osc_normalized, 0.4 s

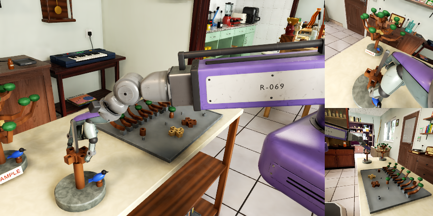R 486 469 141, -13 34 -93, 94 33 -1, 34, tips 15 9 122, 15 83 123, 7 33 70, -8 29 64, -17 31 56. Base. Camera -75 624 531, 72 -55 -42, -59 -81 5

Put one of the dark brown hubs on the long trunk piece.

[0.000, -0.004, -0.036, 0.000, 0.000, 0.000, 0.57, -0.007, -0.104, 0.019, -0.006, 0.107, 0.006, 0.000, 0.000, 0.000, 0.000, 0.000, 0.000, 0.000, 0.000, 0.000, 0.000, 0.000, 0.000]
